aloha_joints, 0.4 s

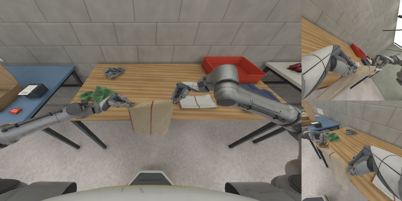R joints 38 64 -35 144 67 -66 64, 476 -125 223, -24 39 -89, 91 42 -6, 0, tips 19 52 133, 27 59 137, 5 44 132, -11 51 131. L joints 21 71 -40 132 119 -9 28, 478 120 196, -22 -96 -17, -97 23 -1, 0, tips 18 -48 134, 27 -54 136, 6 -52 136, -11 -51 131. Torso joints 726. Base. Head 0 49. Camera 133 0 622, 66 0 -75, 0 -100 0
[0.369, 1.238, -0.703, 2.306, 2.079, -0.157, 0.492, 0.00, 0.018, -0.048, 0.134, 0.027, -0.054, 0.136, 0.006, -0.052, 0.136, -0.011, -0.051, 0.131, 0.661, 1.122, -0.619, 2.507, 1.166, -1.152, 1.125, 0.00, 0.019, 0.052, 0.133, 0.027, 0.059, 0.137, 0.005, 0.044, 0.132, -0.011, 0.051, 0.131, 0.726, 0.000, 0.000, 0.000, 0.001, 0.848]

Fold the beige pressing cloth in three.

[0.385, 1.226, -0.734, 2.280, 2.069, -0.149, 0.500, 0.00, 0.019, -0.063, 0.128, 0.022, -0.042, 0.131, 0.006, -0.046, 0.133, -0.011, -0.051, 0.131, 0.655, 1.097, -0.646, 2.488, 1.097, -1.166, 1.136, 0.00, 0.023, 0.082, 0.116, 0.019, 0.033, 0.125, 0.006, 0.041, 0.130, -0.011, 0.052, 0.131, 0.726, 0.000, 0.000, 0.000, 0.000, 0.848]
